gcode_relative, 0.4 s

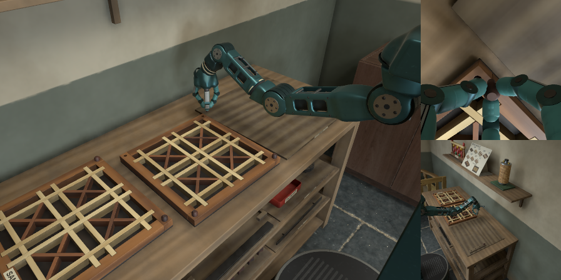R 712 25 75, -1 -1 -100, -95 -32 1, 12, tips 0 -14 151, 13 8 152, -12 7 151. Base. Camera -98 803 745, 57 -56 -60, -70 -71 0

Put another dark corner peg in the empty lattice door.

G91 G1 X6.4 Y13.4 Z-6.6 A0.3 B0.0 C0.3 S0.5
M100 (middle) 0.0 0.0 1.0
